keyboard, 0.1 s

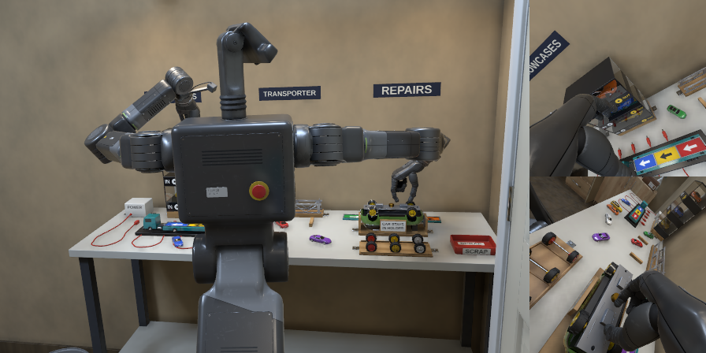R 454 549 1668, 0 100 0, -99 0 15, 17, tips 15 25 125, 15 69 125, 6 44 74, -10 40 66, -21 39 59. L -258 304 1730, 0 100 0, -5 0 -100, 96, tips 15 12 123, 21 -106 124, 4 -106 125, -13 -107 122, -28 -104 102. Base. Camera 669, -1 26 97, 100 5 0

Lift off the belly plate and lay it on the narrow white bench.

R> f5 x1
